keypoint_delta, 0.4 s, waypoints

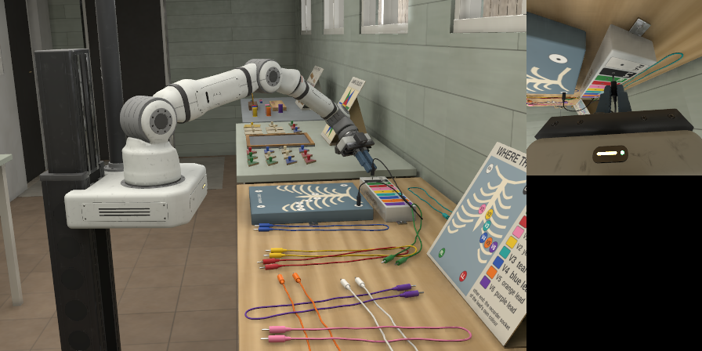R 332 425 1843, 41 67 -62, 84 -1 54, 11. Base. Camera 1312, -1 23 97, 100 3 0

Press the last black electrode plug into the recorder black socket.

R500514500509499506492499494
